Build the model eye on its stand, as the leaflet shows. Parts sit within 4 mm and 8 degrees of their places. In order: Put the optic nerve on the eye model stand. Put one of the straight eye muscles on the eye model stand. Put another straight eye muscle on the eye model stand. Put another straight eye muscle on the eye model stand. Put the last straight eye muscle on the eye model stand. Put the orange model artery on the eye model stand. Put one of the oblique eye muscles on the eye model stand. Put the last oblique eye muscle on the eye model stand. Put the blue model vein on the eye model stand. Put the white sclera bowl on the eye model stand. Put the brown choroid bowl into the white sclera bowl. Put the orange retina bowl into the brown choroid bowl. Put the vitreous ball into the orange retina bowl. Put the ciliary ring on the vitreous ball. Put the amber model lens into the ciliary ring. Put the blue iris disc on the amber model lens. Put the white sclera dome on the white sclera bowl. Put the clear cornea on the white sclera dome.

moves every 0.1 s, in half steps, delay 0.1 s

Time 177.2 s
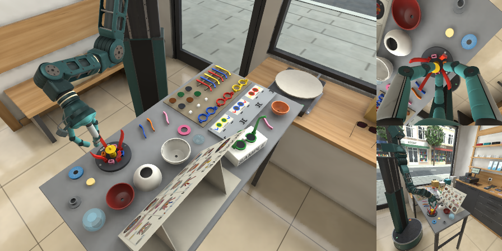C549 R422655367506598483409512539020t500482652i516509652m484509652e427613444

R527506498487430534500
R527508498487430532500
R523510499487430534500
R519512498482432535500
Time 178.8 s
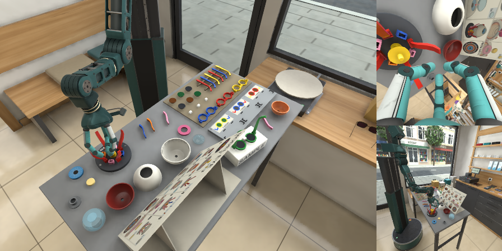C549 R432660360527580447517442421020t500482652i516509652m484509652e434612441

R502486500502420500500
R507486508504420501500
R513486515508420502500
R522486521510422502500
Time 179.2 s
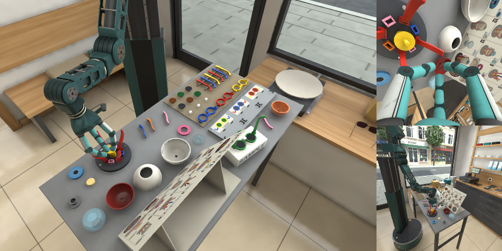C549 R435657363553582478563445446020t500482652i516509652m484509652e430605431

R533490528514422503500
R542494534515422505500
R548500541516422510500
R553506548518424512500
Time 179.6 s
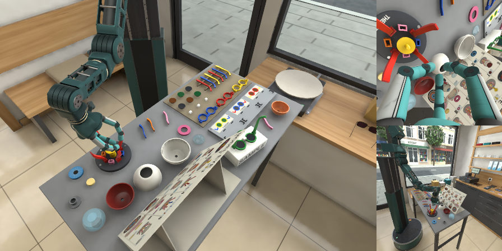C549 R443656372549585519587453484020t500482652i516509652m484509652e436601424

R557512559519424514500
R559522568521426515500
R557534578523426517500
R553542585522426519500
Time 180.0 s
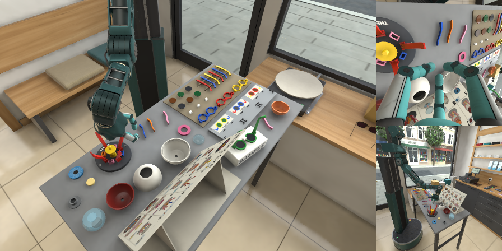C549 R453661386523584549590462522020t500482652i516509652m484509652e449603427

R549548586521426517500
R544552581521428517500
R536552571519434514500
R528552559518440512500
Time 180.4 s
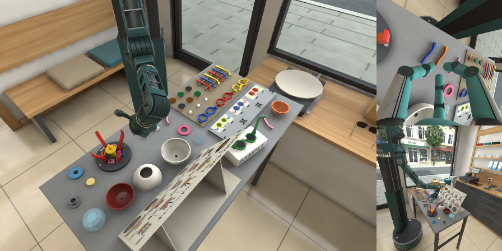C549 R462671403481575563571466561020t500482652i516509652m484509652e461609438

R517550545512456509500
R510544529507472504500
R505528513504486501500
hold
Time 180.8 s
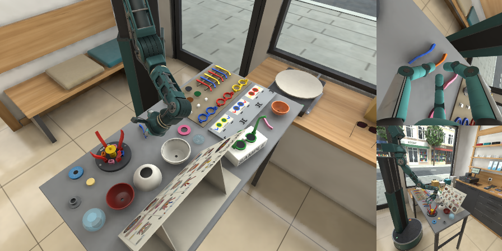C549 R464680410463569562556464574020t500482652i516509652m484509652e465610442

hold
hold
R500508502
R500516502
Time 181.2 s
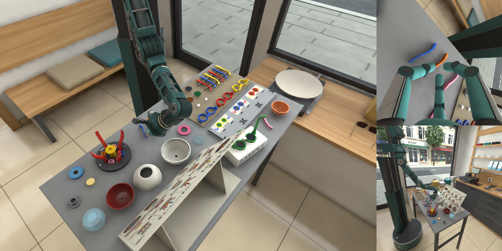C549 R464681410463569562556464574020t500482652i516509652m484509652e465610441

R500520500
R500520498
R500516498
R500512500
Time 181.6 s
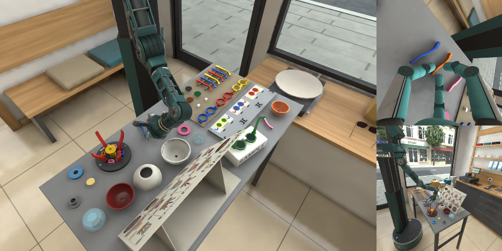C549 R464685410463569562556464574020t500482652i516509652m484509652e467608439

R500510500
R500508500
hold
Rt500498502m499500501
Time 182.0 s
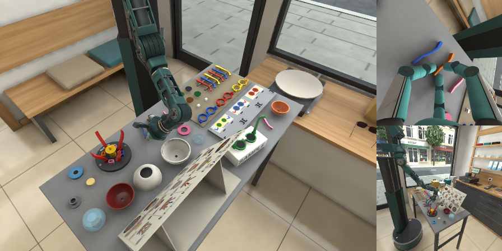C549 R464685410463569562557464574018t500484652i516509652m485509652e467607438

Rt500497502
hold
Rt500500501i498499500m501499500
Rt500503501i496498500m504498500
Rt500503501
Rt500503501i496498501m503498501
Rt500504500i496498500m504498500
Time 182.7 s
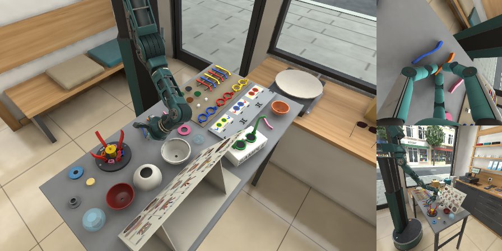C549 R464686410463570561556464574010t500488652i513507652m488507652e467607438

Rt500504500i496497500m504498500
Rt500499500i495497499m500500501
Ri495497500m499500500
Ri496497500
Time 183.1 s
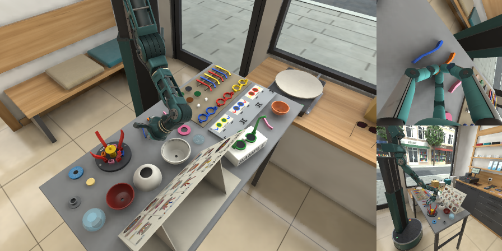C549 R464686410463570561556464574004t500490652i508505652m490506653e467607438

Rt500501500i499499499m502499499
Rt500504499i494497496m507496497
Rt500505498i493496495m508495496
Rt500505497
R500494502t500506497i492495495m508495495
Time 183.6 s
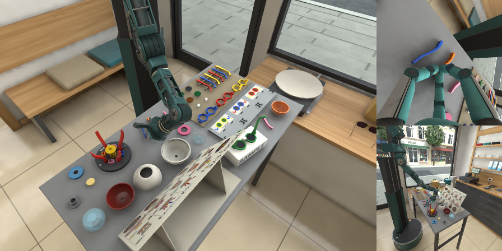C549 R464686410463569562556464574002t500491652i507504652m491505652e467607438

R500484500i491495495m509495495
R500472500t500507496m511494494
R500466502t500505498i496498498m508496496
R500478502i499499499
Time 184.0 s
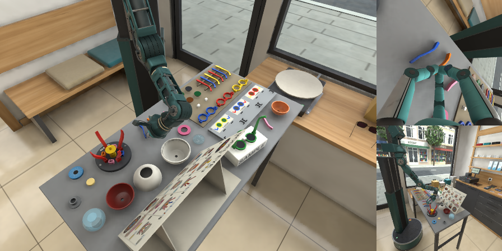C549 R464681410463570561556464574000t500491652i503502650m492505652e465610442

Rt500506497i501500500
R500498500m507495496
hold
Rm507494495
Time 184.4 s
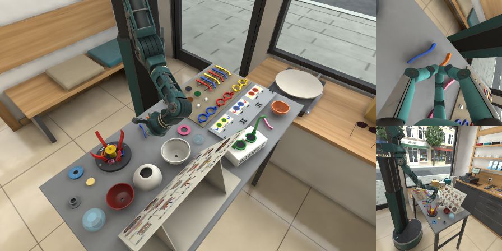C549 R464680410463570562556464574000t500491652i504502650m492505652e465610442

R498500500i500500501m507494495
R491492494495502497500m507494495
R480484488487504493500m507494495
R468474487480506489500i500499500m507494496
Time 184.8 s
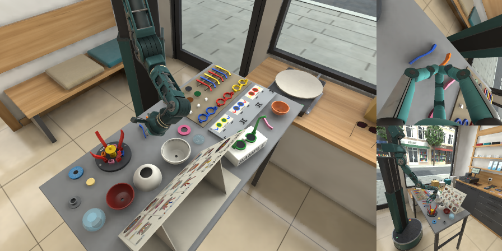C549 R461677408467575558557467576000t500491652i504502651m492505652e462612445

R459464489473506484500m507494496
R453454492468508477500t500507496i500499499m508493495
R446446493463510472500i499499499m509492494
R441438491456512468500t500508495i499498499m510491493
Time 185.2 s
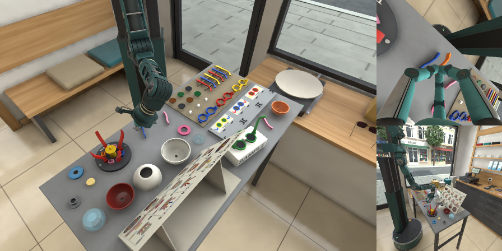C549 R453669406482589541557475579000t500491652i504502650m492505652e451620458

R435436488448514466500t500509495i498498499m510491492
R434448486439518470500i498498499m510491492
R434462482431522477500i498498499m510491493
R436470472429526480500i499498499m510491493
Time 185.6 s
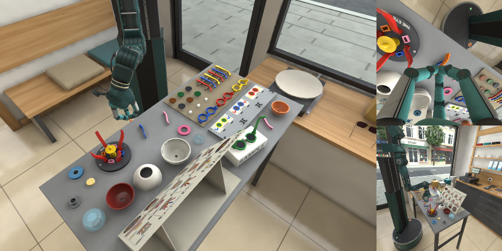C549 R438657401508599492565501576000t500491651i504502650m492505652e443623478

R435474459431530479500i499498499m510491493
R427482439436536474500i499498499m510490493
R418490423445538470500m510490493
R417506419466528466500m510490493
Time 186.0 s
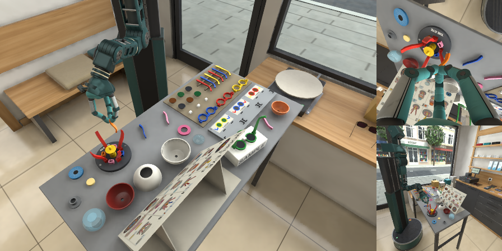C549 R424653389517586452582515556000t500491651i504502650m492505652e444623488

R426520425485516464500m510490493
R444530445498508473500m510490493
R466534468502502482500t499509495m510490492
R486522489t499509495m510490492
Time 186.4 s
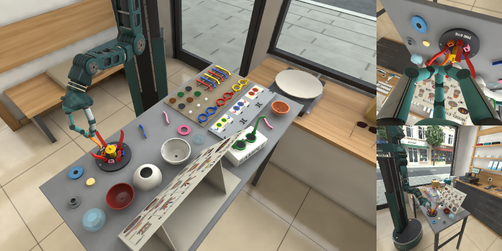C549 R412660376532578446587498549000t500491651i504502650m492505652e439623475

R498506500500500498500t499507496i500499500m508491494
Rt499506497i501500500m507492495
Rm506493495
Rm507492495
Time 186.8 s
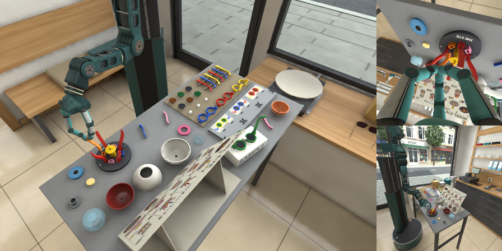C549 R412660377532578446587498549000t500491651i504502650m492505652e439623475

Rm507492495
R500502500m507492495
R500502500m507492495
Rm507492495
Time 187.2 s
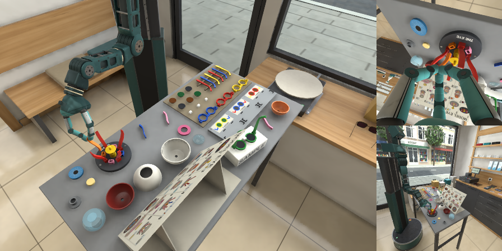C549 R412660376532578446587498549000t500491651i504502650m492505652e439623475

R500500498m507492495
Rm507492495
Rm507492495
R500506500m507492495
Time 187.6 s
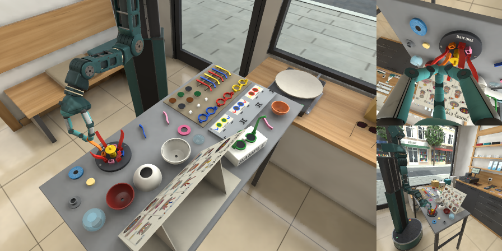C549 R412660376532578446587498549000t500491651i504502650m492505652e439623474

R502516500i500499500m507492495
R502524502m507492495
R502524500m507492495
R500520500m507492495
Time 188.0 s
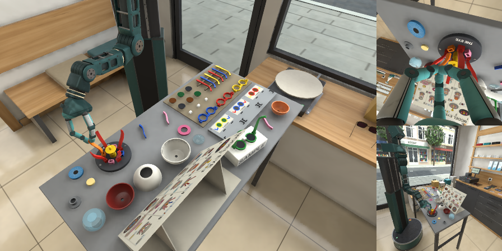C549 R413664376532578446587498549000t500491651i504502650m492505652e439623475

R500516500m507492495
R500512500m507492495
R500510500m507492495
R500510500m507492495
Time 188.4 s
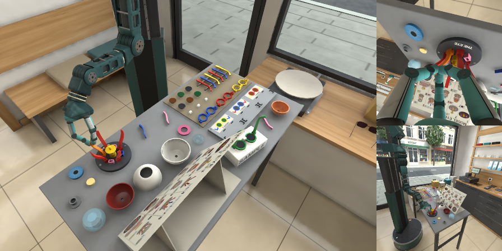C549 R413667376532578446587498549000t500491651i504502650m492505652e439623475

R500510500m507492495
R500510500m507492495
R500510500m507492495
R500508500m507492495
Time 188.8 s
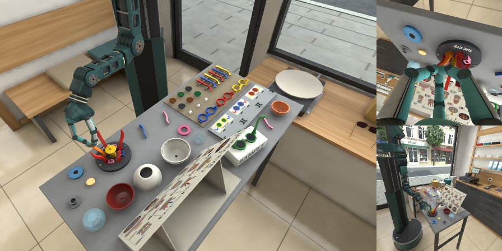C549 R413669376532578446587498549000t500491651i504502650m492505652e439623475

Rm507492495
Rm507492495
R500502500m507492495
Rm507492495
Rt500504498m503496498
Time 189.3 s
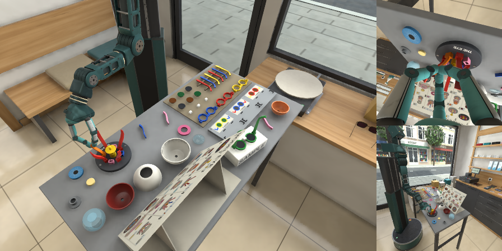C549 R412670376532578446587498549000t500491651i504502650m492505652e439623475

Rt500499500m501500500
Ri501501500m499500500
Rt500498500i502501500m499501500
Ri503502500m498501499
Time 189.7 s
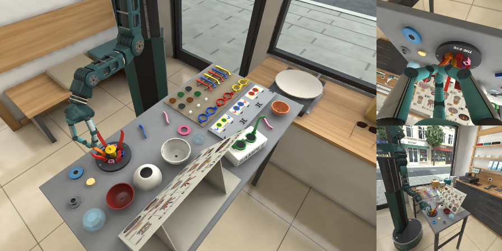C549 R412670376532578446587498549001t500489652i504503650m491505652e439623475

Rt500497500i503502501m498501500
Rm498501500
Ri504502501
Ri504503501m498501500
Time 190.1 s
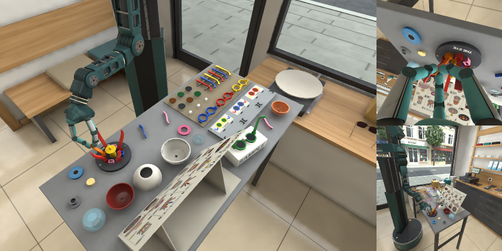C549 R413670376532578446587498549007t500486652i508504651m489507652e439623475

Rt500499500i504503501
Rt500499501i503502501
Rm499500501
hold
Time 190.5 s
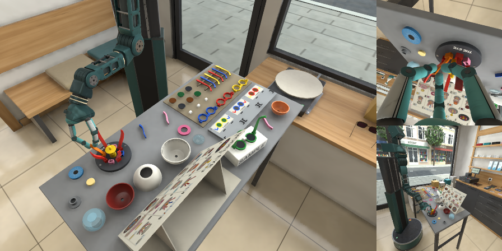C549 R412670376532578446587498549013t500485653i512507652m487508653e439623475

hold
hold
R500498502
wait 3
R494494509t500497500i503502501m497502500
R487486522
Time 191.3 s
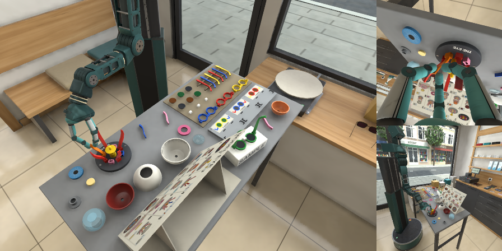C549 R412669377532578446587498549015t500484653i513508652m486508653e439623476

R477476540502498500500i503502500m498501500
R472468553506498499500
R483464560523494497500
R506468559544488495500
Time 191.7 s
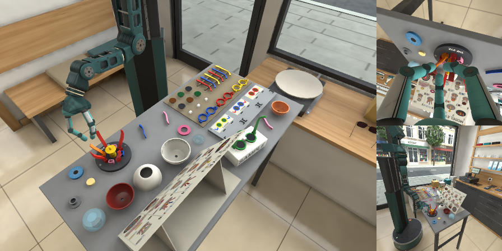C549 R408664386533580449587496550020t500482653i516509652m484509653e440623478

R550492554562488499500
R589518550568492507500
R609532544566492516500
R615534537561490521500
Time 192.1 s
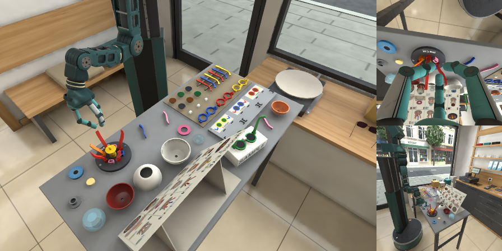C549 R423666400531595496583475549020t500482653i516509652m484509653e439623472

R620534534558484525500
R623532535556478526500
R623524535551472527500
R625518535547466527500
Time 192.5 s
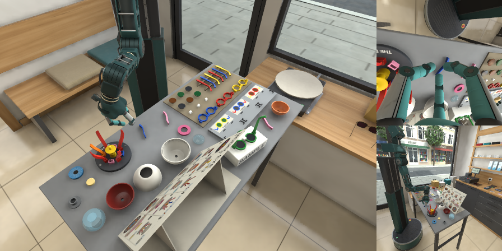C549 R448672409509592538582472550020t500482653i516509652m484509653e446621461

R627518538546462524500
R621520538543462519500
R601520534535468516500
R578520527526474512500
